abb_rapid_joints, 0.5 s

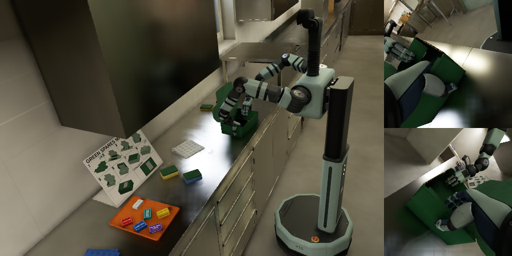R joints 100 32 54 87 14 -33 -109, 503 -55 959, 0 19 -98, -3 98 19, 44, tips 13 11 105, 17 68 105, 3 68 105, -10 68 102. L joints 114 16 7 88 -20 -38 -100, 477 163 915, -1 9 -100, 19 98 8, 4, tips 15 -30 104, 18 -47 104, 4 -45 104, -11 -42 102. Torso joints 810. Base. Camera -450 1673 1975, 57 -66 -48, -80 -59 -14
T_ROB_R: MoveAbsJ [99.9,31.7,53.8,86.9,14.1,-33.3,-108.8], vmax, fine, tool0;
T_ROB_R: g_MoveTo 44.4;
T_ROB_R: Set_thumb [12.9,10.9,104.6];
T_ROB_R: Set_index [17.5,67.8,105.4];
T_ROB_R: Set_middle [2.9,68.1,105.3];
T_ROB_R: Set_ring [-10.4,67.8,102.1];
T_ROB_L: MoveAbsJ [114.3,16.0,7.5,87.8,-20.4,-37.9,-99.7], vmax, fine, tool0;
T_ROB_L: g_MoveTo 3.5;
T_ROB_L: Set_thumb [14.8,-29.9,103.9];
T_ROB_L: Set_index [18.3,-46.9,104.3];
T_ROB_L: Set_middle [4.3,-45.1,104.2];
T_ROB_L: Set_ring [-10.6,-42.4,101.7];
Set_torso [810.2];
Set_base [0.0,0.0,0.0];

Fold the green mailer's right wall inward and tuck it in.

T_ROB_R: MoveAbsJ [99.9,23.9,47.5,79.2,16.1,-38.9,-115.1], vmax, fine, tool0;
T_ROB_R: g_MoveTo 29.5;
T_ROB_R: Set_thumb [13.0,20.2,104.0];
T_ROB_R: Set_index [17.4,61.2,105.2];
T_ROB_R: Set_middle [3.6,63.4,104.6];
T_ROB_R: Set_ring [-10.4,59.2,102.1];
T_ROB_L: MoveAbsJ [115.2,16.0,7.0,88.9,-20.3,-37.5,-99.8], vmax, fine, tool0;
T_ROB_L: g_MoveTo 9.8;
T_ROB_L: Set_thumb [14.8,-25.3,104.0];
T_ROB_L: Set_index [17.6,-51.2,104.6];
T_ROB_L: Set_middle [4.3,-49.0,104.5];
T_ROB_L: Set_ring [-10.5,-46.8,101.6];
